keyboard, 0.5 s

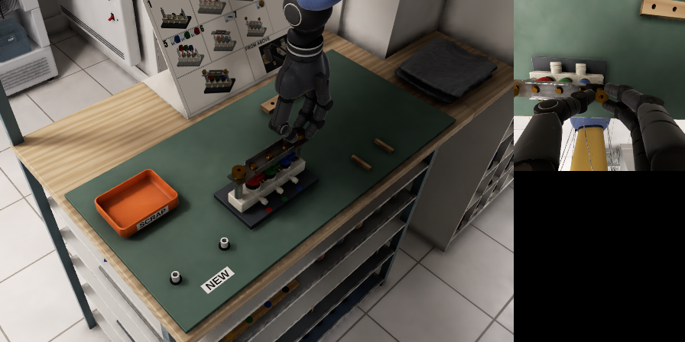R 103 658 746, 4 100 3, 73 -5 69, 12, tips 0 -17 176, 15 17 177, -15 16 177. Base. Camera 785, 3 72 69, 100 -4 0

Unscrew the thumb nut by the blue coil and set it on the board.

> d2 s1 q54 x11
